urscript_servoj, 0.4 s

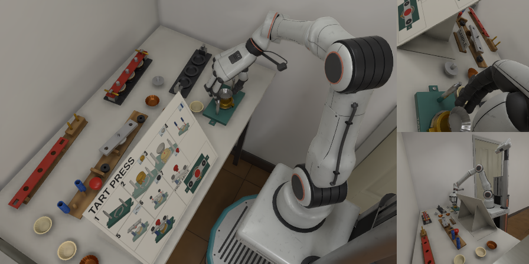R joints 45 11 114 21 78 -144, 469 -211 77, 7 -1 -100, 58 81 3, 49, tips 21 31 176, 33 101 178, 9 103 178, -14 58 87, -31 57 78. Torso joints 455. Base. Camera 152 467 973, 29 -45 -84, -83 -56 2
servoj([0.7814, 0.1919, 1.9816, 0.3644, 1.3682, -2.5210])
rq_move(163)
set_thumb([0.021, 0.031, 0.176])
set_index([0.033, 0.101, 0.178])
set_middle([0.009, 0.103, 0.178])
set_ring([-0.014, 0.058, 0.087])
set_little([-0.031, 0.057, 0.078])
set_torso([0.455])
set_base([0.000, 0.000, 0.0000])

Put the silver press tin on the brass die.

servoj([0.7796, 0.2042, 1.9777, 0.3478, 1.3720, -2.5179])
rq_move(190)
set_thumb([0.021, 0.034, 0.176])
set_index([0.033, 0.099, 0.177])
set_middle([0.009, 0.101, 0.177])
set_ring([-0.015, 0.058, 0.086])
set_little([-0.030, 0.057, 0.079])
set_base([0.000, 0.000, -0.0001])
